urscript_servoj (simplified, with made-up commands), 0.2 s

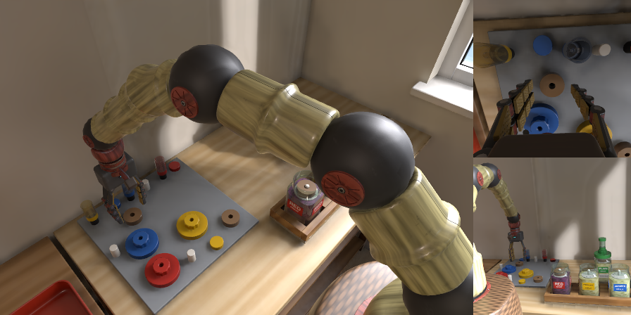R joints -10 48 26 58 0 48 9, 752 123 67, -1 0 -100, 0 -100 0, 72. Torso joints 338. Base. Camera 101 336 854, 51 -51 -70, -71 -70 -1
servoj([-0.1659, 0.8308, 0.4507, 1.0188, 0.0040, 0.8408, 0.1651])
rq_move(116)
set_torso([0.338])
set_base([0.000, 0.000, 0.0000])

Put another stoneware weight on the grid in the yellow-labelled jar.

servoj([-0.1646, 0.8564, 0.4558, 1.0070, 0.0040, 0.8213, 0.1637])
